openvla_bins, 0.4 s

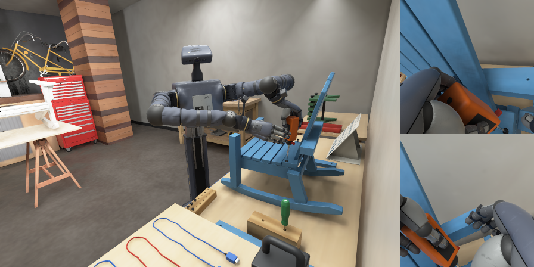R 341 -8 857, 82 23 52, 48 23 -85, 81, tips 15 -1 124, 21 95 126, 4 95 126, -12 96 122, -27 92 108. L 410 -27 885, 8 95 29, -99 10 -6, 34, tips 25 -22 124, 19 -73 126, 3 -70 125, -12 -62 120, -28 -68 109. Base. Camera 664, -7 -95 -30

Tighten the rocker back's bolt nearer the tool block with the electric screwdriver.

128 128 128 128 128 128 216 128 128 128 128 128 128 128 128 128 128 128 128 128 128 128 128 128 128 128 127 127 51 123 130 129 129 127 129 128 128 128 128 126 129 128 128 128 128 128 128
